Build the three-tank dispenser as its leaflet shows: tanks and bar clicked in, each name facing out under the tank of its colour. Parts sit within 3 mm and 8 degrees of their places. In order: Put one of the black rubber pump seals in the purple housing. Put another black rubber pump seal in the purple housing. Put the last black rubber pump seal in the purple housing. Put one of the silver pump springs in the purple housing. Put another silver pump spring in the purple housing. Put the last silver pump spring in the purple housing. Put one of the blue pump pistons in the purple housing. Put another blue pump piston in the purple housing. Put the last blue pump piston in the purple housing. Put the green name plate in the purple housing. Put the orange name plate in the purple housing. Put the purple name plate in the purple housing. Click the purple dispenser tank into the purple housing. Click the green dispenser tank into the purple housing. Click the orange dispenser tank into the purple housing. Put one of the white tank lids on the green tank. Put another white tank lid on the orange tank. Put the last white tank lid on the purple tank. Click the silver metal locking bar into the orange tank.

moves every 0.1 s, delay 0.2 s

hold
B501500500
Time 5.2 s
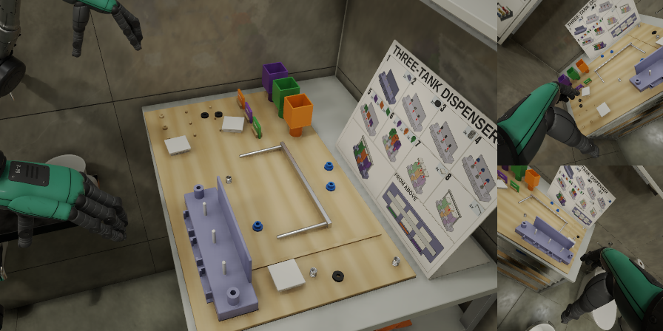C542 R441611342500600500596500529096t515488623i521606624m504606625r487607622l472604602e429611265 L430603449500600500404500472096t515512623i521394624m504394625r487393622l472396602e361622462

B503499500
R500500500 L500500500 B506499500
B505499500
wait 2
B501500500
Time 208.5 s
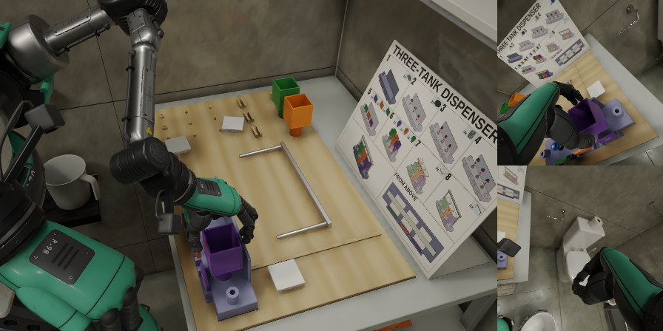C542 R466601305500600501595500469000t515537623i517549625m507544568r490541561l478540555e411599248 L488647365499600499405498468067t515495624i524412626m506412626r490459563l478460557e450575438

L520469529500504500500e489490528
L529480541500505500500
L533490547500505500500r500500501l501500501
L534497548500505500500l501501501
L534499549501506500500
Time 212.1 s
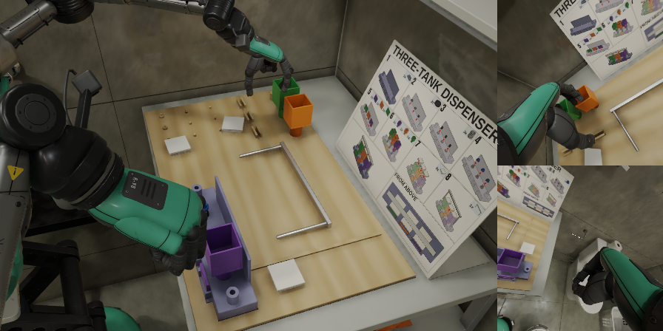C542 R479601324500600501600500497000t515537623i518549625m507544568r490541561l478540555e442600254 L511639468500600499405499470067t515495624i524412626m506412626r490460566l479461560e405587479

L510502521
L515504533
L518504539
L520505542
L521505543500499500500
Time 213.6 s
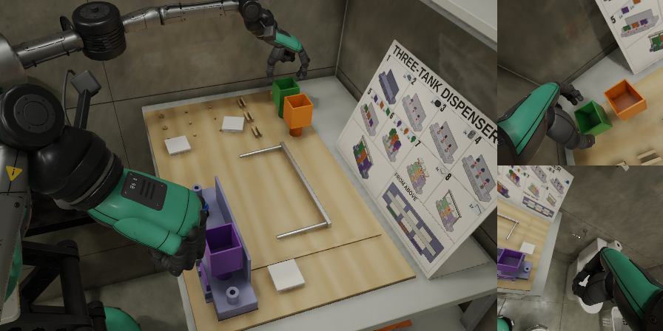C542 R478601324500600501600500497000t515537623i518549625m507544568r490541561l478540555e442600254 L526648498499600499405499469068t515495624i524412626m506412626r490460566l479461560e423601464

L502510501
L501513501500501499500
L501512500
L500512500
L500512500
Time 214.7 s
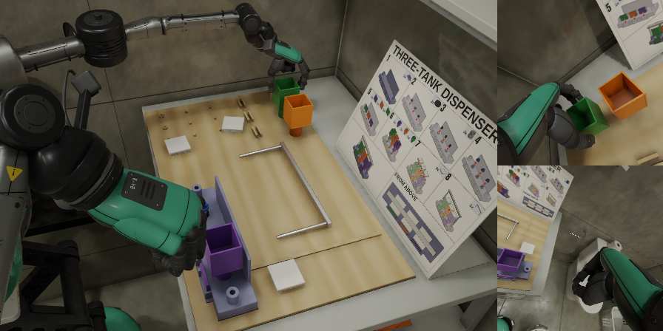C542 R478601324500600501600500497000t515537623i518549625m507544568r490541561l478540555e442600254 L527656498501600499404500470068t515495624i524412626m506412626r490460566l479461560e424605464

hold
L499499501
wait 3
Lt500495500i500504500m500505500
hold
Li500504500m500505500
Lt500496500i500504500m500505500
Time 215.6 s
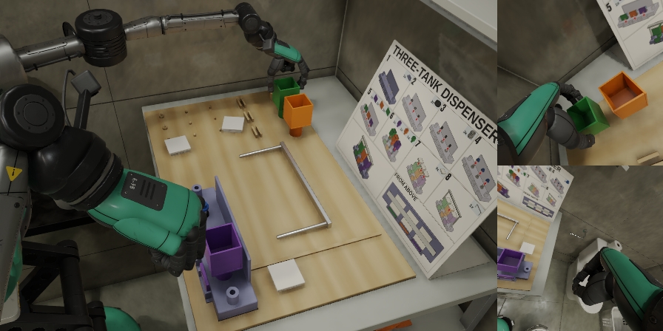C542 R478601324500600501600500497000t515537623i518549625m507544568r490541561l478540555e442600254 L526656498501600499404500470066t515494624i524412626m506413626r490460566l479461560e423605464

Lt500496500i500504500m500505500
Lt500496500i500505500m500505500
Lt500501500i500505500m500500499
Li500505500
Lt501495499i500501499m500503499
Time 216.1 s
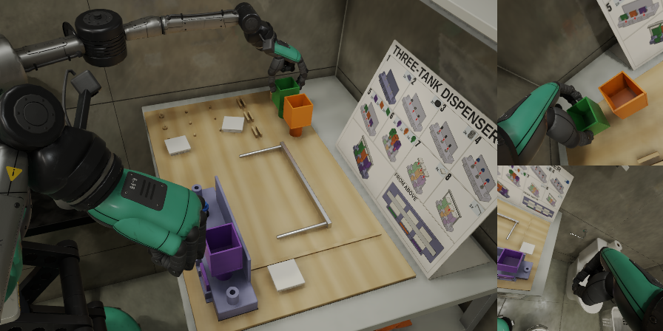C542 R478601324500600501600500497000t515537623i518549625m507544568r490541561l478540555e442600254 L526656498501600499404500470054t515488625i524419626m506420626r490460566l479461560e423605464

Lt501485498i499504499m500507499r500500497l500499498
Lt502477497i499508499m500511498l501500497
Lt501478497i499510499m500511498
L500497500t501478497i499512499m500512498r500500497l501500497
L499491500m500513498
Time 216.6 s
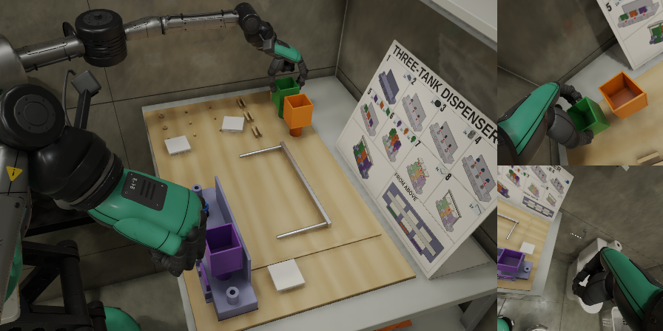C542 R478601324500600501600500497000t515537623i518549625m507544568r490541561l478540555e442600254 L526656498500600499404500470051t515487624i524420625m506421625r490460564l479461558e423605464

L500484499r500500497l500500498
L499479500m500512497r499500497l500500498
L499471499
L498459498t501477496r500499497l500499498
L496449492e493472504
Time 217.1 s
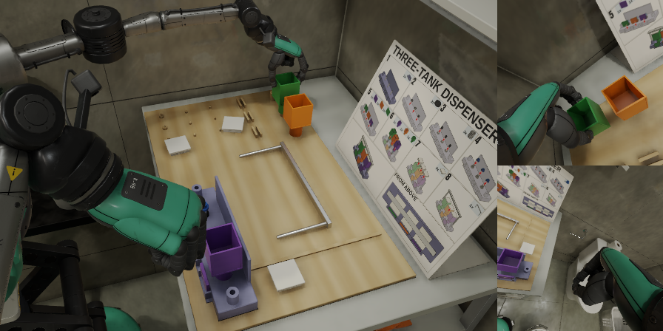C542 R478601324500600501600500497000t515537623i518549625m507544568r490541561l478540555e442600254 L526651498501600499404500470051t515487624i524421625m506422625r490460560l479461554e423603465

L492446484
L486451474r499499499l500499499
L480460463500500500500
L476472455
L473482450500500500500r500499499l500499499e469480519
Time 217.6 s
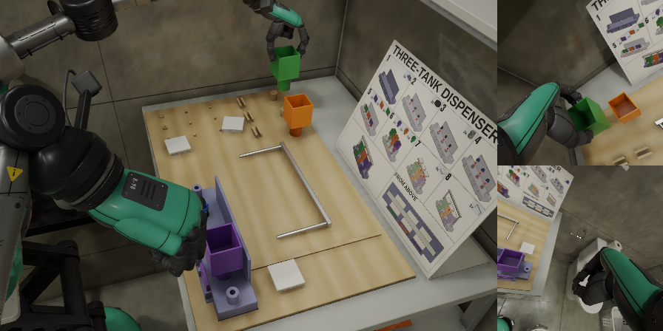C542 R479601324500600501600500497000t515537623i518549625m507544568r490541561l478540555e442600254 L523628492501600499404500470050t515487624i524421625m506422625r490459557l479460552e418590469

L473491448e475482513
L472495447
L472497446499500500500
L472498446
L473498446e491488500
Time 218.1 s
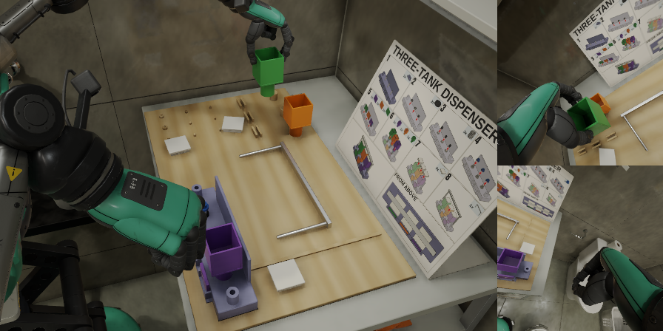C542 R478601324500600501600500497000t515537623i518549625m507544568r490541561l478540555e442600254 L510620468501600500405501470050t515487624i524421625m506422625r490458556l478458551e403580478

Ri499501500 L473498446e495487497
L473498446e499487494
Ri500501500 L473498445e501488493
L473498446e503487491
L473497446e505485488
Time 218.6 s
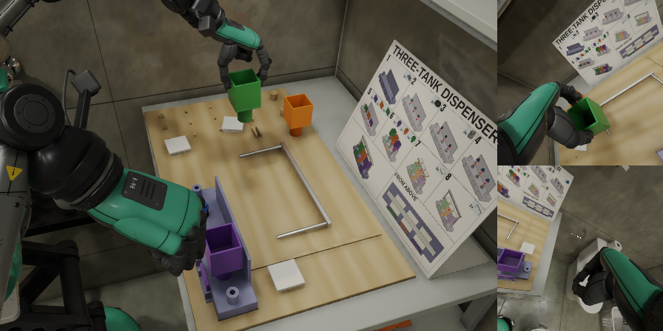C542 R478601324500600501600500497000t515537623i517549625m507544568r490541561l478540555e442599254 L497619442501600500405501470050t515487624i524421625m506422625r490458556l478458551e399575478

L473499447
L474502448
L477509453499500500500
L480518459
L485528469e514498486
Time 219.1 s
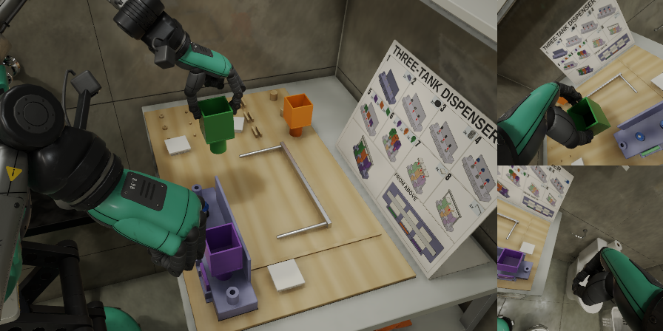C542 R478601324500600501600500497000t515537623i518548625m507544568r490541561l478540555e442600254 L483619415500600500405500470050t515487624i524421625m506422625r490458556l478458551e402568472

L490534479
L495534488
L497530495
L499521499
L500510500
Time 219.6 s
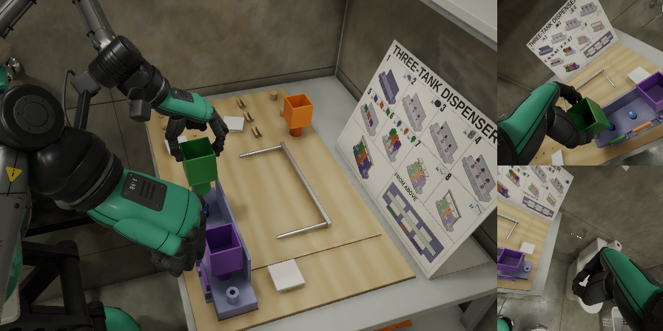C542 R478601324500600501600500497000t515537623i518548625m507544568r490541561l478540555e442600254 L476632401500600499405500469050t515487624i524421625m506422625r490458556l478458551e409568467

L500502500
hold
hold
L500500500
L500503500
L501505500501500501500
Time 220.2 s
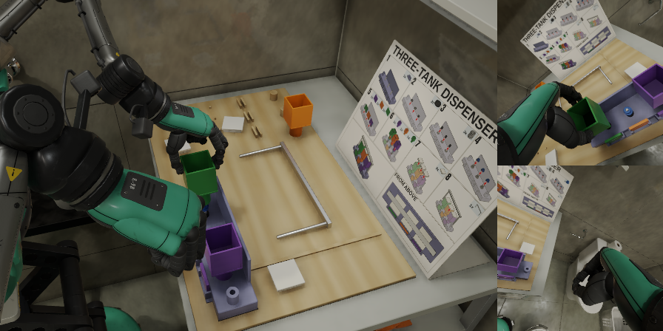C542 R478601324500600501600500497000t515537623i518548625m507544568r490541561l478540555e442600254 L476638401500600499405500470050t515487624i524421625m506422625r490458556l478458551e410571467

L501506500
L501505500501500501500
L501506499501500501500
L500505499
Ri500502500 L500505500500500501500
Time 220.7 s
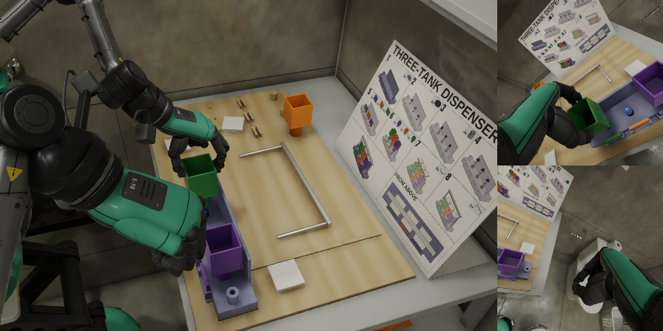C542 R478601324500600501600500497000t515537623i518548625m507544568r490541561l478540555e442600254 L476640401499600500405499470050t515487624i524421625m506422625r490458556l478458551e411571466

L500505500
L500505500
L500505500e501499498
L500505500
L500505500
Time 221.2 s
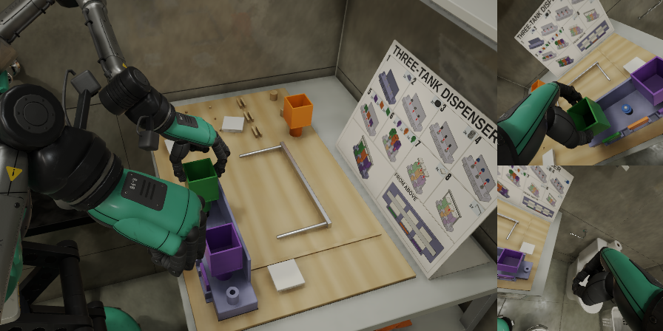C542 R478601324500600501600500497000t515537623i518548625m507544568r490541561l478540555e442600254 L476643401498600501405498470050t515487624i524421625m506422625r490458556l478458551e413573465

L499506500i500510498m499512496r500499499
L500506500
L500506500
L500505500
L499505500
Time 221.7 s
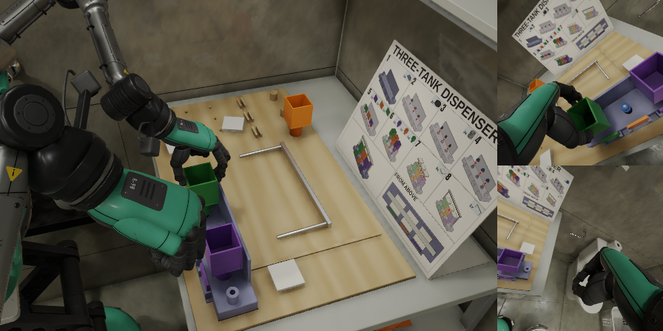C542 R478601324500600501600500497000t515537623i518548625m507544568r490541561l478540555e442600254 L477646401498600501405498470050t515487624i524422625m506422625r490457556l478458551e413573465

L500505500
L500506500
L500506500
Rt500502499 L500499500
L500499500
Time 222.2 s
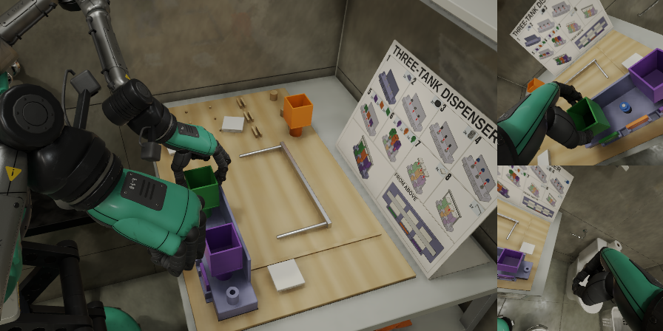C542 R478601324500600501600500497000t515537623i518548625m507544568r490541561l478540555e442600254 L477649401498600501405499470050t515487624i524422625m506422625r490457556l478458551e414574465

hold
hold
hold
hold
hold
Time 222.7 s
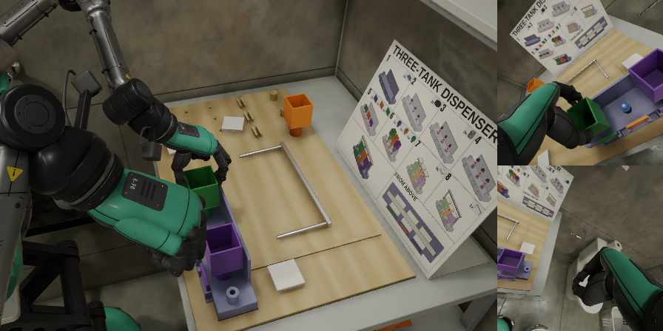C542 R478601324500600501600500497000t515536623i518548625m507544568r490541561l478540555e442600254 L477648401498600501405498470050t515487624i524422625m506422624r490457556l478458551e414574465

L499501500
L499502500
L499503501
hold
Rt500503499 L500503500
Rt500503500
L499501500
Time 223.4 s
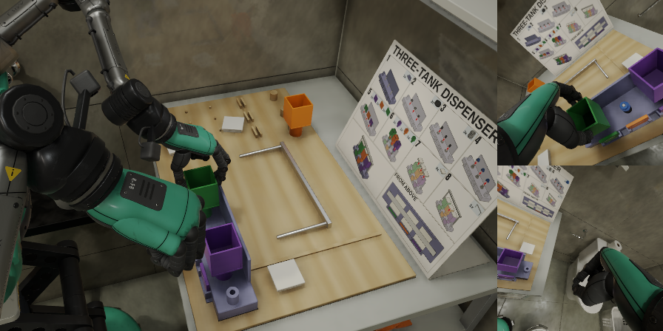C542 R478601324500600501600500497000t515537623i518548625m507544568r490541561l478540555e442600254 L477649401498600501405499470050t514487624i524422625m506422624r490457556l478458551e414574465

L499501500
hold
L499500501
hold
L500500501
L502499500
L502500500
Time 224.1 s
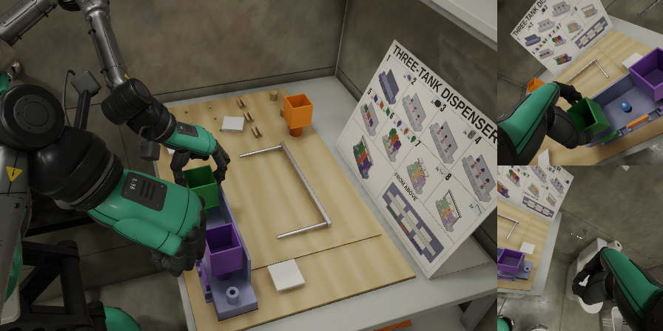C542 R478601324500600501600500497000t515537623i518548625m507544568r490541561l478540555e442600254 L476648401498600501405498470050t515487624i524422625m506422624r490457556l478458551e414574465

L501502500
hold
L500503500
L500504501
L500503500
L500502499
hold
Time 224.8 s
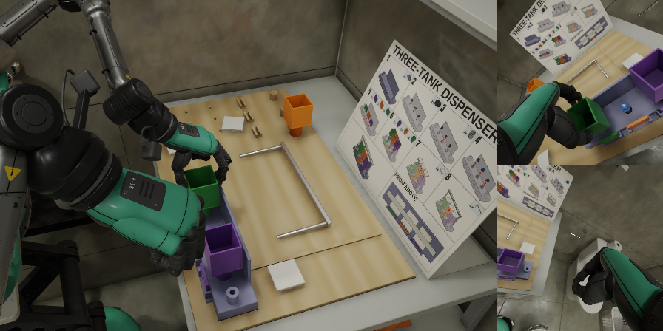C542 R478601324500600501600500497000t515537623i518548625m507544568r490541561l478540555e442600254 L477649401498600500405498470050t515487624i524422625m506422624r490457556l478458551e414575465

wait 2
L499503500
L500504500
L499503500t503477497i498509500
Rt501503499 L498502499
L500502500
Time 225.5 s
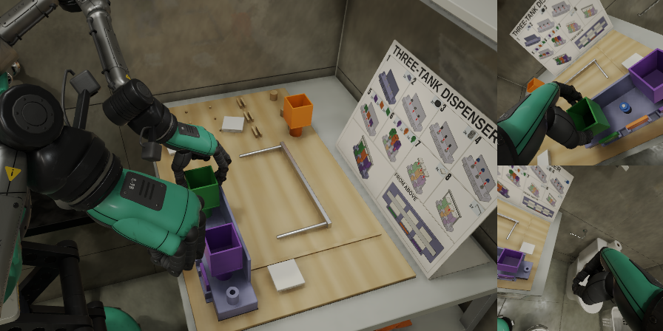C542 R478601324500600501600500497000t515537623i518549625m507544568r490541561l478540555e442600254 L477649401498600500405498470050t514487624i524422625m506422624r490457556l478458551e414575465

L501503500
hold
hold
hold
L499503500
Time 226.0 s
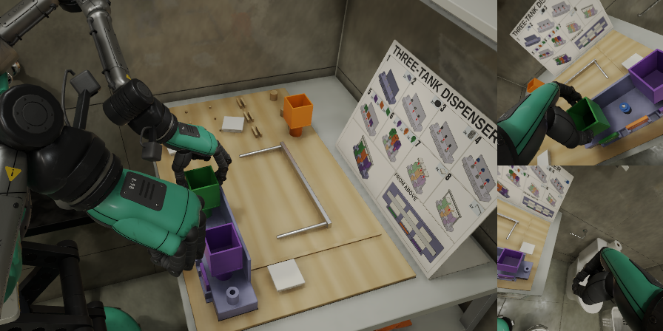C542 R478601324500600501600500497000t515537623i518549625m507544568r490541561l478540555e442600254 L477648401498600500405498470050t516487624i523421626m506422624r490457556l478458551e415575465

L497501500t501477496i500510498
hold
L498501500
L498500501
L498501501
L498502501
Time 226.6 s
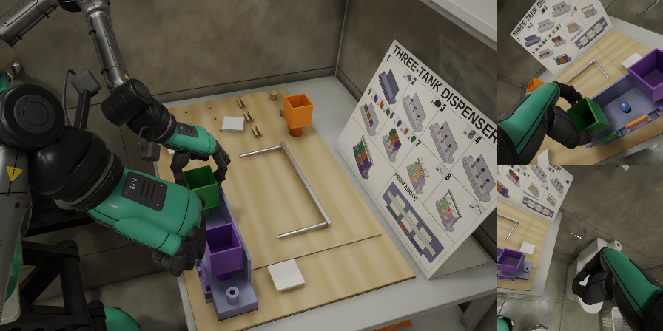C542 R478601324500600501600500497000t515537623i518549625m507544568r490541561l478540555e442600254 L476648401498600501405498470050t516487624i524421625m506422624r490457556l478458551e414575465

L500502500
L501502500t500477496i499510499m500512497
L501503500
L500503500
L499504500
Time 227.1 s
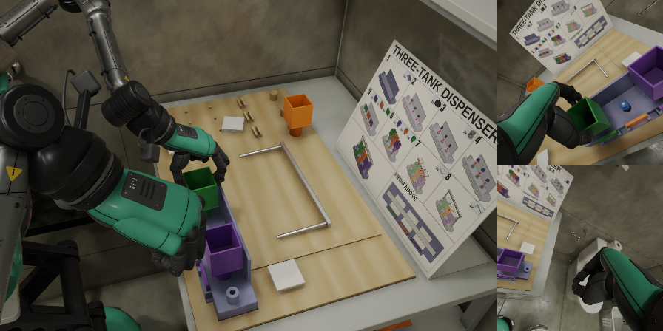C542 R478601324500600501600500497000t515537623i518549625m507544568r490541561l478540555e442600254 L476649401498600501405498470050t515487624i524421625m506422625r490457556l478458551e414575465

L499505500
L499505500
L499505500
L499505500500500501500
hold
L499505501499500502500
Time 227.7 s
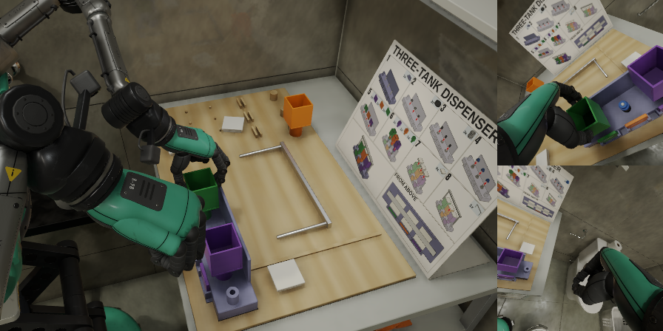C542 R478601324500600501600500497000t515537623i518549625m507544568r490541561l478540555e442600254 L476650401498600500405499469050t515487624i524421625m506422625r490457556l478458551e415576465

L499504501
L500500500500500500500
L500500500
hold
hold
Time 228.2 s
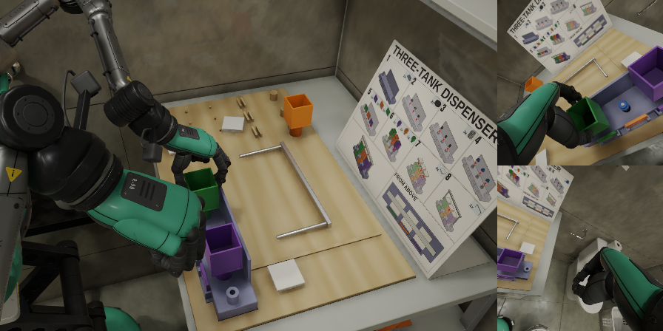C542 R478601324500600501600500497000t515537623i518549625m507544568r490541561l478540555e442600254 L476650401497600500405497469050t515487624i524421625m506421625r490457556l478458551e415576466

hold
Lt500479497
Lt500490499i500505500m500506499
Lt500501500i500499500m500500501
Lm500499500
Lt500501500i500498500m500498500
Lt500501500i500498500m500498499
Lt500503500i500497500m500497500
Lt500506500i500494500m500494500r500501502l500501501
Lt500505500r500502506l501502505
Lt500503500i500496500m500496500r500502504l500502504
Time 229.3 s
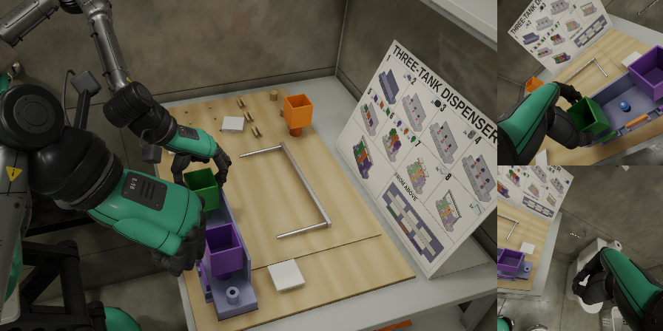C542 R478601324500600501600500497000t515537623i518549625m507544568r490541561l478540555e442600254 L476650401498600500405498469057t515490624i524418625m506418625r490457556l478458551e415576466

Lr500501507l501502506
L500496500
L500490500r500501504l501500504
L501479502r500500502l500500502
L503469505
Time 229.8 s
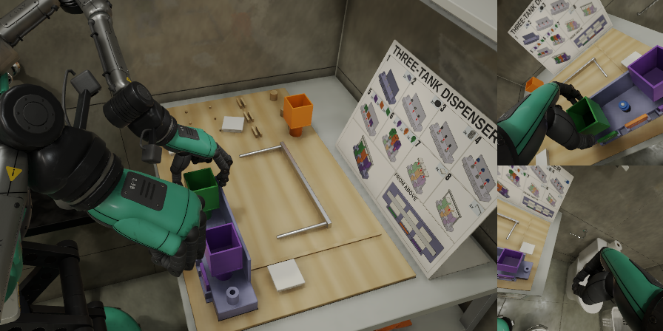C542 R478601324500600501600500497000t515537623i518549625m507544568r490541561l478540555e442600254 L476650401498600500405498469067t515495624i524412625m506413625r490459563l479461557e415576466

L511467516r500500501
Ri499500499 L521474530e485496512
Rt500503499 L529486542e487503514
L533497547e490508514
Ri500501500 L534504548
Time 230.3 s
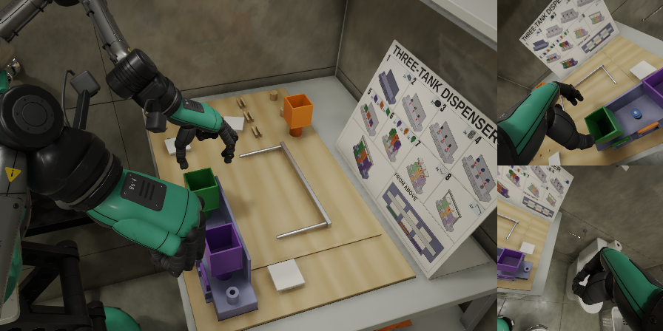C542 R478601324500600501600500497000t515537623i518549625m507544568r490541561l478540555e442600254 L481637406498600500405498470067t515495624i524412625m506413625r490460566l478461559e410573469

L534505548
L534505548
L534505548e501512505
L534505548e504511502
L534505547e508512499
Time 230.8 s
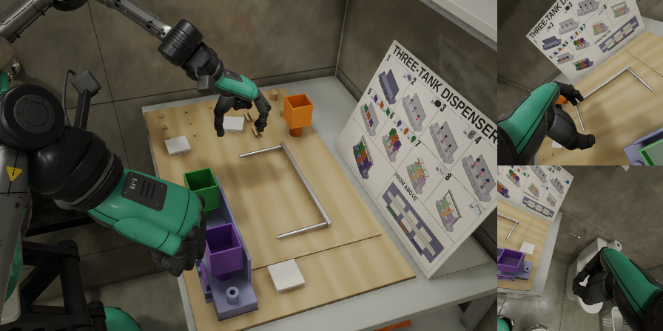C542 R478601324500600501600500497000t515537623i517548625m507544568r490541561l478540555e442600254 L498637430497600499405497470067t515495624i524412625m506413625r490460566l478461559e407579474

Rt501503499 L534505547e510513497
Ri500502500 L534506547
L535505547
L535504547
L533506544500500500500
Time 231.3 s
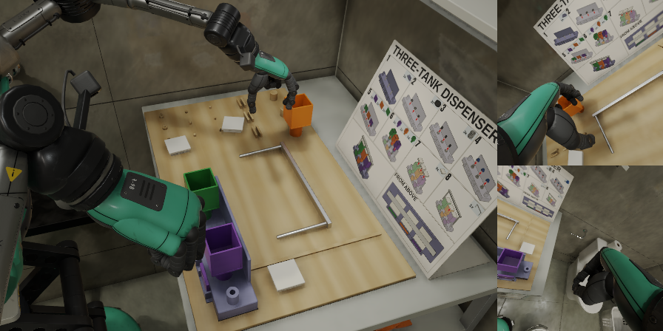C542 R478601324500600501600500497000t515537623i517548625m507544568r490541561l478540555e442600254 L515640454498600499405498470067t515495624i524412625m506413625r490460566l478461559e411585474

L531508541
L525513533
L516520521500500499500
L508520509
L503512502
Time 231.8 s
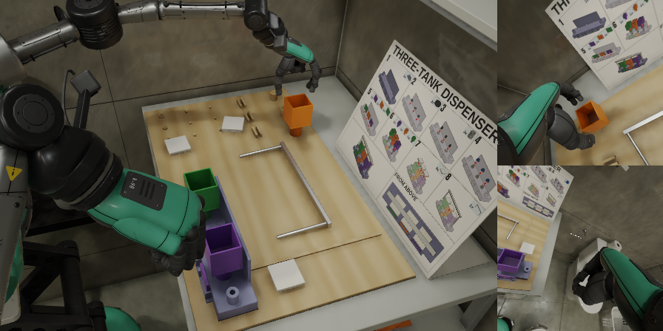C542 R478601324500600501600500497000t515537623i517548625m507544568r490541561l478540555e442600254 L530643476498600499405497470067t515495624i524412625m506413625r490460566l478461559e424596463

hold
hold
Rt500502499
Ri500502500
hold
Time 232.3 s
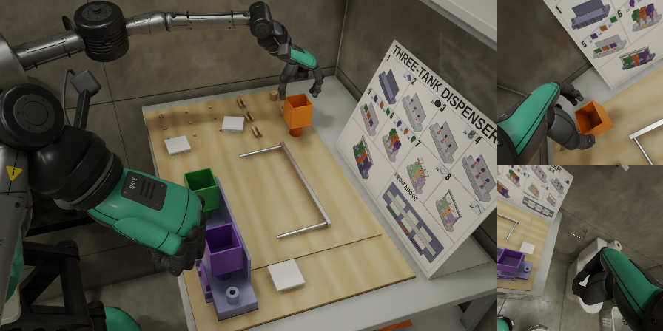C542 R478601324500600501600500497000t515537623i517548625m507544568r490541561l478540555e442600254 L532649478498600499405498470067t515495624i524412625m506413625r490460566l478461559e426600461

L501499500
hold
L501500499
hold
hold
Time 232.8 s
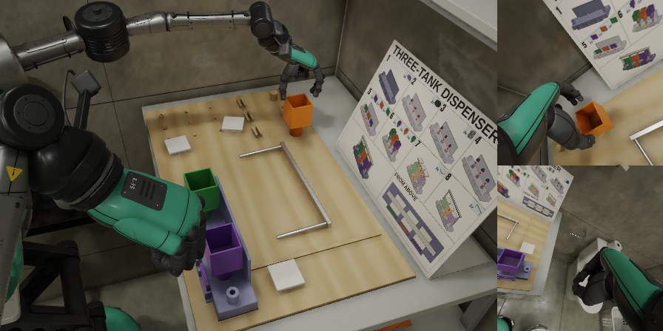C542 R478601324500600501600500497000t515536623i518548625m507544568r490541561l478540555e442600254 L533649478499600499405498470067t515495624i524412625m506413625r490460566l478461559e426600460

Rt501503499
hold
L500504500500500499500
L500509500500500498500
L499512500
L499513500e498502502
L500513500
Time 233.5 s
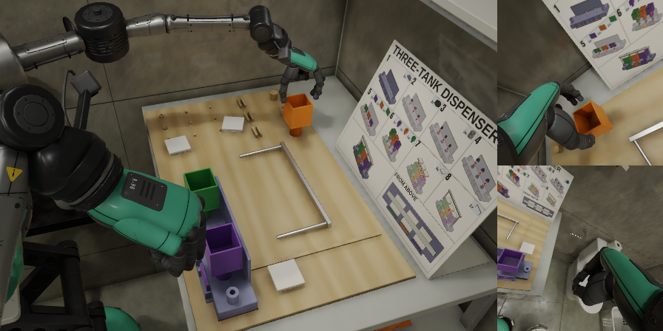C542 R478601324500600501600500497000t515537623i518548625m507544568r490541561l478540555e442600254 L533651478500600499405500470067t515495624i524412625m506413625r490460566l478461559e426600461

L500511499
L500508499
L500503500
hold
hold
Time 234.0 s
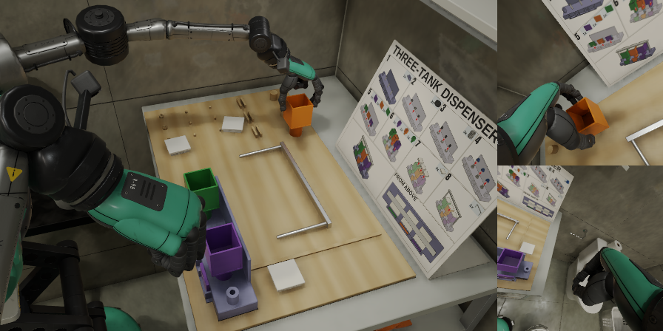C542 R478601324500600501600500497000t515537623i518548625m507544568r490541561l478540555e442600254 L533656478500600499405500470067t515495624i524412625m506413625r490460566l478461559e425602461

Lt500497500i500502500m500502500
Lt500494500i500505500m500505500
hold
Lt500495500i500505500m500505500
Lt500496500i500505500m500505500
Lt500496500i500505500m500505500
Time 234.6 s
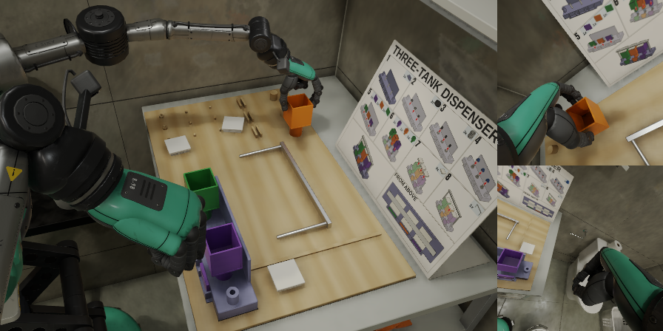C542 R478601324500600501600500497000t515537623i518548625m507544568r490541561l478540555e442600254 L533656478500600499405500470058t515490624i524417625m506417625r490460566l478461559e425602461

Lt500501500i500505500m500500501
Lt500493500i500502500m500502500
Lt501484498i499505499m500506498r500500497l501499498
Lt502476496i499509498m500510497
L499499500i499510499r500500497l501500497
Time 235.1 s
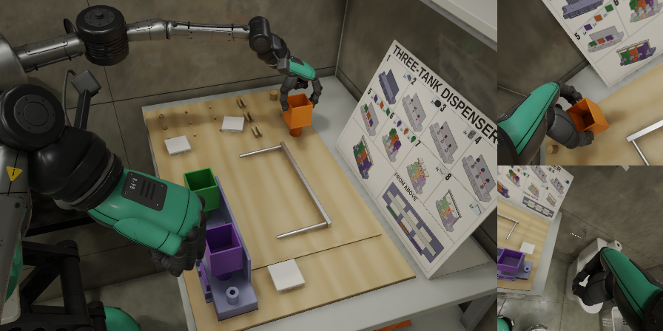C542 R478601324500600501600500497000t515537623i518548625m507544568r490541561l478540555e442600254 L533656478500600499405500470053t515488624i524420626m506420625r490460566l478461559e425602461

L499494500t501478497i499513499m500512498r500500497l500500498
L500488500r500500497l500500498
L500482500r500500497l500500498
L500477499
L495470492t501477496i499511498m500510498r500499497l500499498
